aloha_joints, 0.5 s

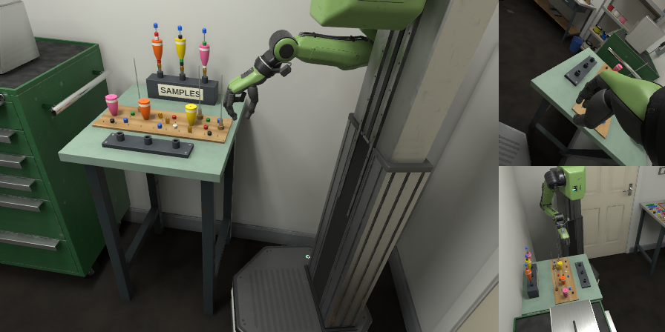R joints -43 5 139 -60 6, 248 -170 102, -2 0 -100, 100 -2 -2, 22, tips 15 28 124, 24 66 126, 6 65 125, -10 40 66. Torso joints 852. Base. Camera 336 688 548, -12 -80 -59, -99 10 7
[-0.748, 0.085, 2.425, -1.049, 0.099, 0.23, 0.015, 0.028, 0.124, 0.024, 0.066, 0.126, 0.006, 0.065, 0.125, -0.010, 0.040, 0.066, 0.852, 0.000, 0.000, 0.000]

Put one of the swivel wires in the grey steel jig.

[-0.752, 0.084, 2.425, -1.045, 0.099, 0.23, 0.015, 0.028, 0.124, 0.024, 0.065, 0.125, 0.006, 0.065, 0.125, -0.010, 0.040, 0.066, 0.852, 0.001, 0.000, 0.034]
